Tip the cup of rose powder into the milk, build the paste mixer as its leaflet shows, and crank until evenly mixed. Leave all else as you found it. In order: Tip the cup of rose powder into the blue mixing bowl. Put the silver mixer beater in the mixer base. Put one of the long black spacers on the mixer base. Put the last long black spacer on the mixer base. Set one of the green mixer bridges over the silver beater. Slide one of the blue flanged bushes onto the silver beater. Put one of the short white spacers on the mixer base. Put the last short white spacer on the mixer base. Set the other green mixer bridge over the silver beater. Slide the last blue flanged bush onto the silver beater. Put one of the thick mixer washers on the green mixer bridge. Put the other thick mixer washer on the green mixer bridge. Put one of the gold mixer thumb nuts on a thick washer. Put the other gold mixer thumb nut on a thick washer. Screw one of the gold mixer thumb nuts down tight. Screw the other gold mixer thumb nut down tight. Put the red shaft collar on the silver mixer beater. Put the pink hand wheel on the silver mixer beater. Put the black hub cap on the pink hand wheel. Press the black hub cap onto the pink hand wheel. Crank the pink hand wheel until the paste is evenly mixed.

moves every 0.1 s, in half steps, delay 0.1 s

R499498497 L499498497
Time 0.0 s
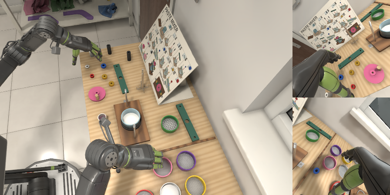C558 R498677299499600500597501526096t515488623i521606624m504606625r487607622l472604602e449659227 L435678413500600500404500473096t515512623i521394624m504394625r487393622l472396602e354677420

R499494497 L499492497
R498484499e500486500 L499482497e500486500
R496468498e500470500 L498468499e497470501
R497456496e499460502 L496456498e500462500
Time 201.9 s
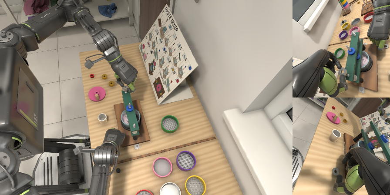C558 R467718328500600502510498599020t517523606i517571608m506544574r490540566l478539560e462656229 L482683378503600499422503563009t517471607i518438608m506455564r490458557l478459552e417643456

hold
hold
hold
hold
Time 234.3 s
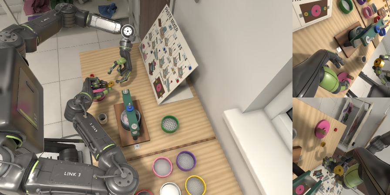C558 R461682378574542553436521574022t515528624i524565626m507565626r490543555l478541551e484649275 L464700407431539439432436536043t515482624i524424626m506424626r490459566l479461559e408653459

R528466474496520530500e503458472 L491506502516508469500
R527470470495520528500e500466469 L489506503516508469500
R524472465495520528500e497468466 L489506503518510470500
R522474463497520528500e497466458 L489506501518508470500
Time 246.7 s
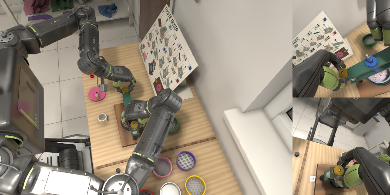C558 R491685336496600502405495530025t515527624i524567625m506566625r490541566l478539559e484644267 L480684378505600501403505475024t515473624i524434625m506435625r490459565l479461559e432644445

R497498497501594498500t502519494i499490497m499491496l501501497 L498498499502594501500t502479494i499511497m500510496l501500497
R497498497500596500500t503520494i499490497m499490497r500500497e470498409 L498496499500598500500i499512497r500500497l500500497
R497498497502592501500r500500497l501501498 L498496499498590499500t501481494m499510496r500500497
R496498499502586501500l500500498 L498498499498584499500r500500497l500500498
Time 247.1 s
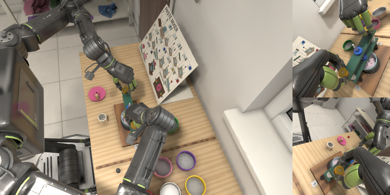C558 R491685336498600502440497580022t513529624i524565625m506565625r490541562l479540556e480644253 L480684378504600500407504536022t516471624i525435625m506435625r490459562l479461556e421643454

R496498499502584501500r500500497l500500498 L498496499500582500500r500500497l501499498
R496498499500582500500e475478454 L500496500500582500500
R496498499500580500500t504519494r500501497l500501498 L500496500498580499500t501481494r500499497l500499498
R496498499500578500500 L500496500498580499500e529498483
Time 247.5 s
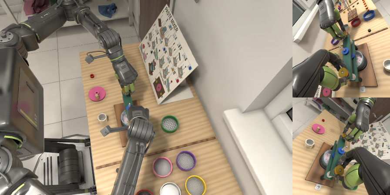C558 R491685336500600503506497600021t513529624i524565625m506565625r490541559l479540553e472640238 L481684378503600498452503588021t516471624i525435625m505436625r490459558l479459553e418643456

R496498499500578500500e495506495 L498498499500580500500
R496498501500582500500r500501498l500501498e505538514 L498496499501584498500t500481494r499499499l500499499
R496498501501590498500e514554533 L498498499500588500500
R496498501499596498500 L500498500500594500500
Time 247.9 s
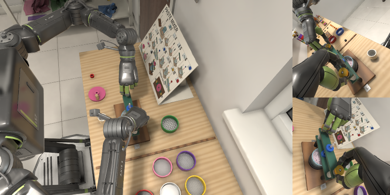C558 R491685336501600503564497577021t514529624i524565625m506565625r490542556l478542551e473646239 L481684378500600497513503599021t516471624i525435625m505435625r490458556l478458552e428644448

R495498503498602499500r499501499 L498498499501602498500t500482494r500499499
R495496503500596500500t502509498i499495499m500496498e542500590 L498498501501596498500t500491498i499505499m500504499
R498496501499580498500t500499500i500501500m500501500r500500501e535490586 L498498501500580500500t500501500i500499500m500499500r500501500
R498496501497554497500t500498500i500502500m500502500r501499501e524488564 L498498501502552501500t500502500i500498500m500498500r500501500
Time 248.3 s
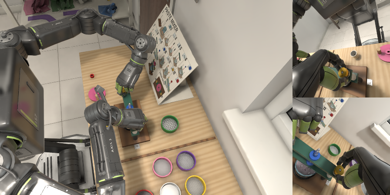C558 R491685336502600502597497525022t514528624i524566625m506566625r490543556l478542551e479647252 L481684378499600497569503572022t516472624i525434626m505435625r490457556l478458551e439644437

R496496501498524499500t500496500i500504500m500504500 L498498501502522499500t500504500i500496500m500496500
Rt501494500i500507500m500507500r500499502l500499501 Lt499507500i500493500m500493500r500501502l500501502
R498498499i499506500m500505500l501498505 L498498499500500500500t499506500i499494500m501493500r500501506l501502503
Ri499503500r499499506l500499504 Li499497500m501496500r500501505l501503504
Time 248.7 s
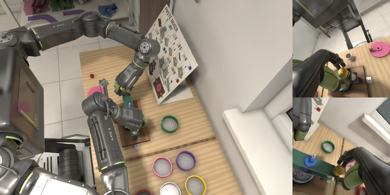C558 R491684336503600501600497508036t514522624i524573625m506573625r490541558l478541553e482646260 L481684378498600498580503560036t515479624i525427626m506427625r490459559l478460553e443644432

Rr500499504l500499503 Lt500501500l500501505
Rm501500500l501498503 Lm500501500r500500502
R498498499500494500500t501499500r500500502l501498503 L498498499500494500500r500500502l500499503
R498500499500468500500 L496498499500468500500r500500502l501500502
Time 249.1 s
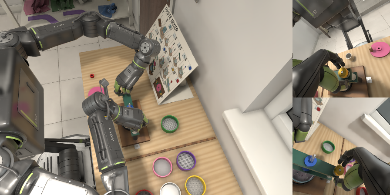C558 R491685336503600500600497509037t514521624i524573625m506573625r490540562l479538557e482646260 L481684378498600498579503561038t515480624i524427626m506427625r490460563l478461558e443644432

R499500498500440500500r500500502 L496498501500440500500r500500502e462500548
R497498497500416500500r500500502l500501501 L496498501500416500500r500500502
R499496498500404500500r500500502 L498496501501404498500r500500502
R499498498502406501500l500501501e463482430 L498498501500406500500
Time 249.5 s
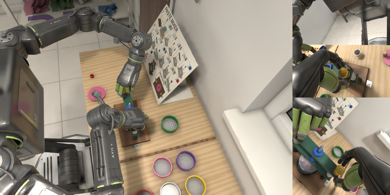C558 R491685336502600501583498555038t515520624i524573625m507573625r490540565l479539558e478645248 L481684378499600497541503591038t515480624i524427626m506427625r490460565l479461559e436644441

R501498498502412501500 L498496499498412499500
R502496499502416499500 L498498499498416499500
R502498501502418501500 L496498499500418500500e451478537
R500498500502418501500 L496498499500420500500
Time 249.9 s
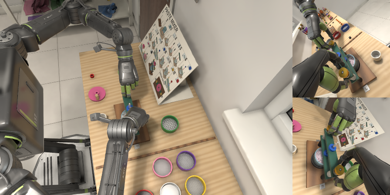C558 R491685336500600503524498597038t515520624i524573625m507573625r490540566l479539559e472642237 L481684378502600498468503595038t515480624i524427626m506427625r490460566l479461559e420642454

R500496500502420499500e513500520 L496498499498422499500
R498498499502422501500 L497496497498422499500e486504507
R498498499500420500500 L496498499500420500500e501528496
R498498501500414500500 L498500499500416500500
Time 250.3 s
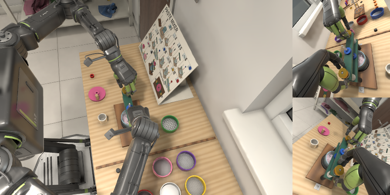C558 R491685336498600503472496596038t515520624i524573625m507573625r490540566l479539559e474643241 L480684378504600499425504566038t515480624i524427626m506427625r490460566l479461559e416640457

R498498501500412500500 L500498500500412500500
R500498500501406498500e533502585 L501496498500404500500
R500498500501400498500t500504500i500496500m500495500 L501498498500398500500t500495500i500506500m500505500
R498498501500408500500t500511500i500489500m500489500 L501498498501408498500t500496500i500504500m500503500
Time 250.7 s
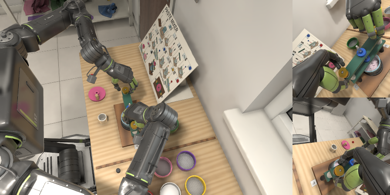C558 R491685336497600503417496555038t515520624i524573625m507573625r490540566l479539559e481645257 L480684378504600500400504503038t515480624i524427626m506427625r490460566l479461559e423644452

R498498501500428500500m500493500e514490570 L499498498502428501500t500492499i499505499m500504499r500500499l500500499e562494446
R498498499499482498500t500503501i500495500m500495500 L496498499502482501500t500496500i500506500m500505500r500500501l500500501
R497498497499540498500t500501499i500499499m500497499 L498498501502540501500t499500500l500500501e469484531
R497500497498578499500t500510497i499495498m499493497r500500498l500500498 L498498501502578501500t500502500i501500500m500504500r500500501
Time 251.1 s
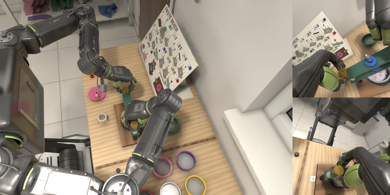C558 R491685336496600502406496533025t515526625i524565625m507566626r490540566l479539559e484644266 L481684378505600501403505478025t515474624i524434626m506434625r490460566l479461560e432643446

R499498498500596500500t502519494i499492497m499490495r500500497e474504410 L496498499502596501500t500495499i499503499m500501499r500500499l500500499
R499498498500598500500t503521494i498492498m499490496l501501497 L496498499500596500500t501486497i499507498m500505498r500500497l500500497
R499498498502592501500i498491498m500489496r500500497 L496498499498590501500t502479494i498512496m500509496l501500497
R499498498502586499500r500500497l501501498e470488434 L498498499498586501500m500510496r500500497l501499497
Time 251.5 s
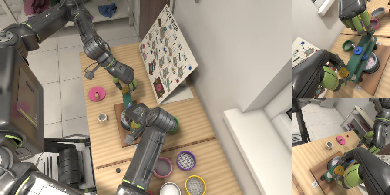C558 R491685336497600502442497582022t515528624i524564625m506565625r490540563l479540556e479644252 L480684378504600500408504538023t515472624i524434626m506434625r490460564l478461558e420641454

R499498498501582498500i499490497r500500497l500500498 L499498498498582499500i498512496r500500497
R499498498500580500500r500500497l500500498 L499496498498580499500r500500497l500500498
R499498498500578500500 L498496499498580499500r500500497l500500498
R497498497500578500500r500501497l500501498 L498498499498578499500r500500497l500500498e530506481
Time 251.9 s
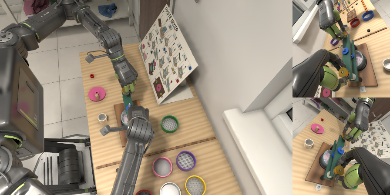C558 R491685336500600503508497600022t515528624i524564625m507565625r491540559l479540554e472641238 L481684378503600498454503589022t515471624i524434625m506435625r490460561l479460555e418642456

R496498499500578500500e495510495 L498498499500578500500
R496498499499582498500e505540512 L498498499500584500500t502489497i499509498m500506498r500499497l500499498
R496498499499590498500r499501499l500501498e517550538 L498498499500590500500t502487497i499510498m500507498l500499498
R496498499500598500500 L498498499500596500500t502488497i499509498m500506498l500499498
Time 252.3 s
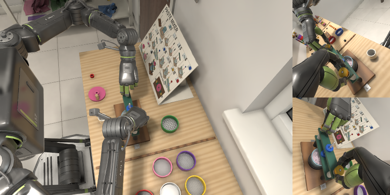C558 R491685336502600503558497581022t515528624i524565625m507565625r491541557l478541552e472644238 L481684378501600497507503600023t515472624i524434625m506435625r490459558l478459553e425643451

R496498501500602500500t502517495i498491498m499489496 L498498499501600498500t501489497i499508498r500499499
R496498501498594499500t501508498i499496499m500495498l500500501e542500592 L498498501500594500500t501495499i499504499m500502499e562492432
R496498501498578499500t500499500i500501500m500501500r501499500e534490582 L498498501500578500500t500501500i500499500m500499500r500500501l500500501
R496498499496530499500t500497500i500502500m500503500 L498498501502530499500t500502500i500497500m500497500
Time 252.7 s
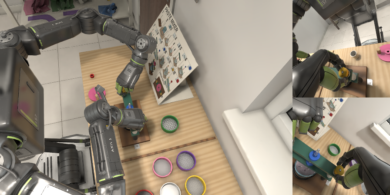C558 R491685336502600502597497523023t515528624i524565625m507566626r490542556l478542551e479648253 L481684378498600497570503571024t515472624i524433626m506434625r491458556l478459551e440644437

R496498499496472499500t500496500i500504500m500504500e493486471 L495498503502470501500t500504500i500496500m500496500
R497498497498430499500t500493500i500507500m500507500r500500503l500500501 L495498503500428500500t500506500i500494500m500494500r500501502l501501502
R499498498500406500500t500495500m500505500r500499503l501497503 L496498501501406498500m500494500r500502503l501501504
R501496498502400501500r499499507l500498503 L498498499500402500500i499498499m500497500r500501505l500500503e430496568
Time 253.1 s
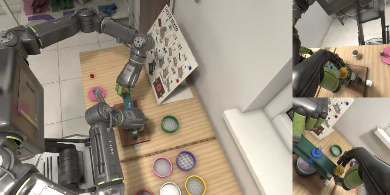C558 R491685336502600501582498557037t515521624i524572625m507573626r491540559l478541553e476645245 L481684378500600498540502592036t515478624i524427626m506427625r491460559l479460554e434644443

R501498498502406501500i499501500l501497504 L498496499498406499500r499500504l500500503
R500498500502412501500 L498496499498412499500
R502496501502414499500r500500502l501499503 L498498499498416499500r500500502l500500502
R502496501502418499500r500500502 L496498499500418500500r500500502
